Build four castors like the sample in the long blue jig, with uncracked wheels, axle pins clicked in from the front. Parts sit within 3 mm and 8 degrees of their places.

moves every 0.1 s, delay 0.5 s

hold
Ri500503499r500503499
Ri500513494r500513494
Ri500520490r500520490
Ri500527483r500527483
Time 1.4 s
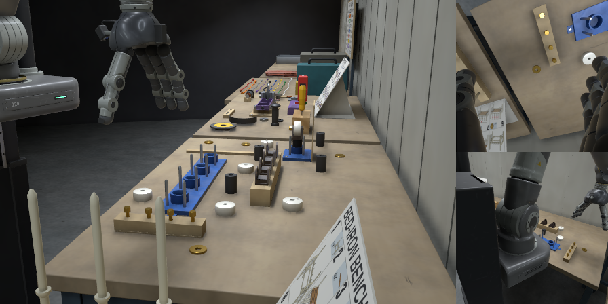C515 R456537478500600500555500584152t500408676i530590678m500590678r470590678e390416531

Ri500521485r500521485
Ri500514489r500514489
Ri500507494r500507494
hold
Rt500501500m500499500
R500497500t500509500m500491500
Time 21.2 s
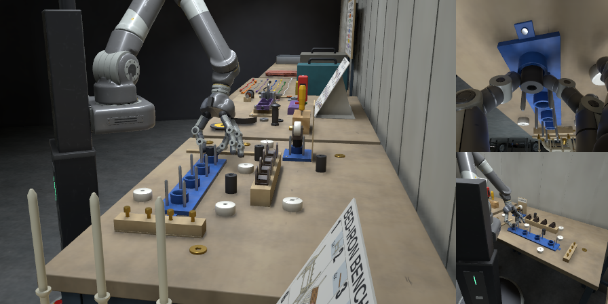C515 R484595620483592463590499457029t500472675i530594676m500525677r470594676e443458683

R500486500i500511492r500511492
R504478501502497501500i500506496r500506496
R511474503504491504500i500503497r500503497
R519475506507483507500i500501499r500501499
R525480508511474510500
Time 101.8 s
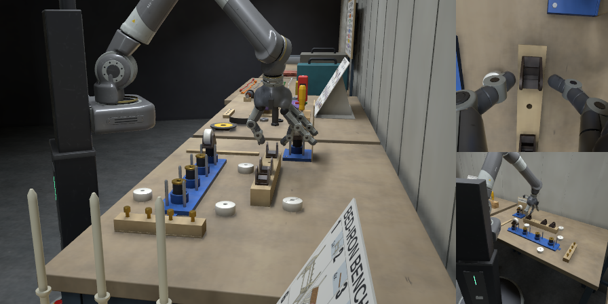C515 R532587604503598521598500483045t500465676i530624657m500533678r470623659e467456632

Rt500505500m500499500
Rt500507498i500498502m500489497r500498502
Rt500514494i500493506m500476491r500493506
R501498500t500521491m500466485r500493506
R501491500t500520492i500492506m500468486r500492506
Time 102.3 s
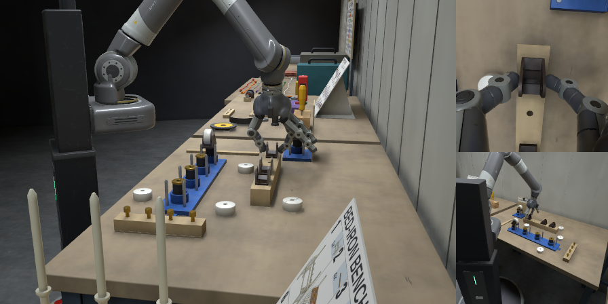C515 R532590604504598521598500482032t500472676i530624657m500527678r470625657e468458632

R500483500t500521492i500492506m500467486r500492506
R500476500i500492506r500492506
R499472500i500492505r500492505
R496470499i500492505r500492505
R490472497i500492505r500492505
R473477490i500492505r500492505
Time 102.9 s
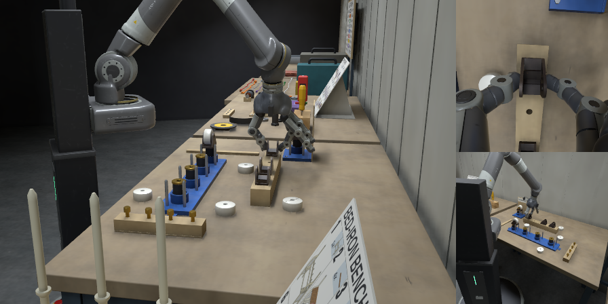C515 R532587604504598521598500482028t500474675i530615665m500525678r470615665e466456632

R455482485i500493504r500493504
R445487481
R441491480
R441496480500500501500
R441498480i500498501r500498501
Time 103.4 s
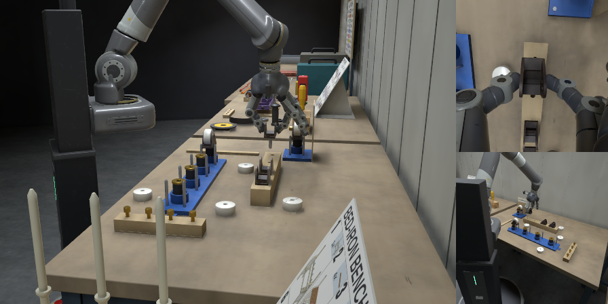C515 R526572602504598520598500482028t500474675i530603673m500525678r470603673e455449632

R442502480
R448505482500500501500
R463508487
R478509493
R491506497
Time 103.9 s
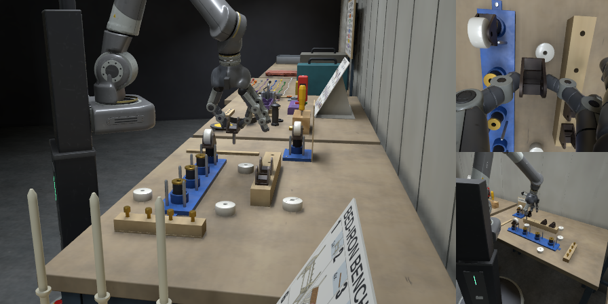C515 R495568591505598520598499482028t500474675i530598675m500525678r470598675e433440628

hold
hold
hold
R499505500499500500500
R498511501499500499500
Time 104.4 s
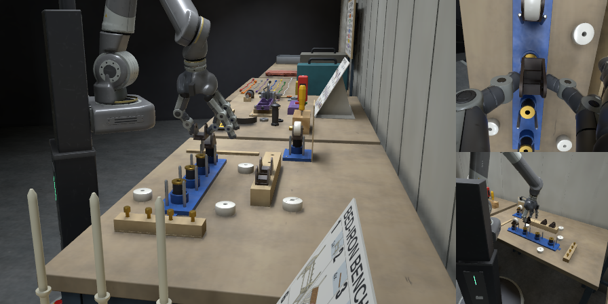C515 R478572585504598521598499482028t500474675i530597676m500525678r470597676e426439626

R498516501
R499519500
R500518500
R500515500
R499511500
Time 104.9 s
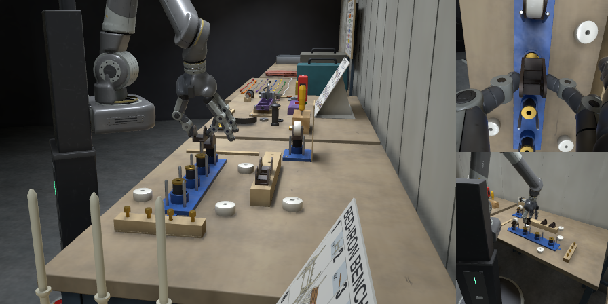C515 R477575585504598520598499482028t500474675i530597676m500525678r470597676e427439626

R499510500t500515495m500474490
R500506500t500505499m500491498
R500502500t500499500m500501500
Rt500498500m500502500
Rt500497500m500503500
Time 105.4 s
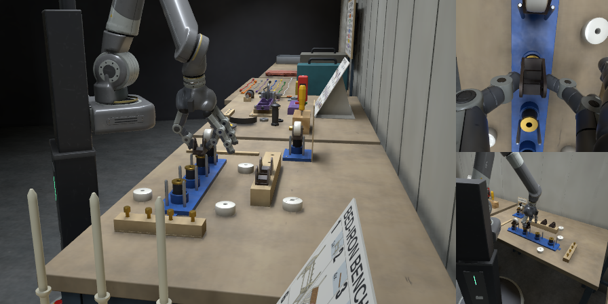C515 R477584585505598520598499482028t500474675i530597676m500525678r470597676e436442624

Rt500496500m500503500
Rt500494500i500513492m500505500r500513492
Ri500517490m500503500r500517490
Ri500516490m500502500r500516490
R500498500i500516489r500515489
R500490500i500511491r500511491
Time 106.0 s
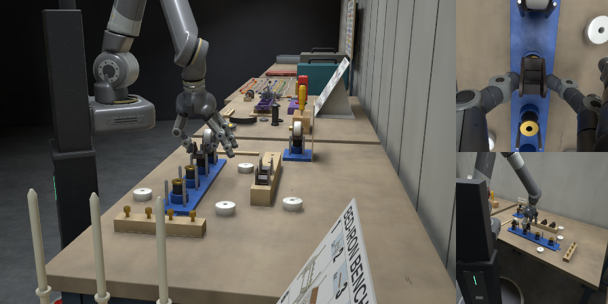C515 R477585585505598520598499482034t500471676i530597676m500529678r470597676e438442624

R499480500i500508493r500508493
R498471499500503501500i500504496r500505496
R497468496500508503500t500496500m500504500
R493476490499519507500t500492500m500508500
R488487485497531511500
